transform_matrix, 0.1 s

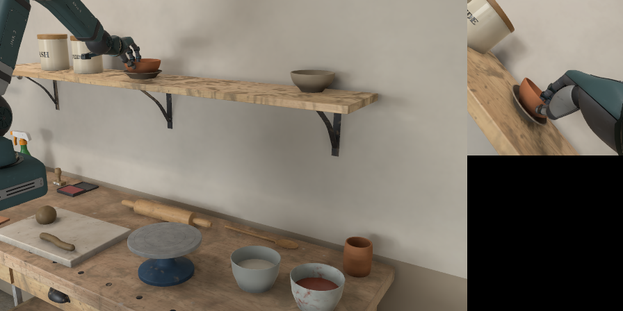R 716 192 1468, 64 12 -76, 71 27 65, 4, tips 15 36 125, 21 55 126, 4 56 126. Camera -507 -1027 1637, 80 53 -28, 55 -83 0
matrix: -0.282 0.711 0.644 0.716 0.955 0.272 0.118 0.192 -0.091 0.648 -0.756 1.468; gripper: 0.004; thumb: 0.015 0.036 0.125; index: 0.021 0.055 0.126; middle: 0.004 0.056 0.126

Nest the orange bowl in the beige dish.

matrix: -0.282 0.712 0.643 0.716 0.955 0.272 0.118 0.192 -0.091 0.647 -0.757 1.467; gripper: 0.022; thumb: 0.015 0.024 0.124; index: 0.021 0.070 0.126; middle: 0.004 0.066 0.125
